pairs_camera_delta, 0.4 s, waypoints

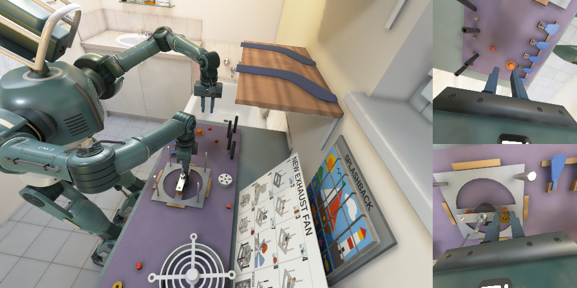R -119 85 803, -7 75 66, 0 -66 75, 22. L -39 -150 897, -7 74 67, -100 -8 -1, 26. Base. Camera 675, 7 -74 -66

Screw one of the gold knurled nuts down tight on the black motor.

R: position x=+0 y=+1 z=+0 rotation rx=-3.7 ry=+38.3 rz=+34.1 grip=-4 | L: position x=+0 y=+0 z=-1 rotation rx=-0.3 ry=-0.1 rz=+0.4 | base forward=+0 left=+0 turn_left=+0.0
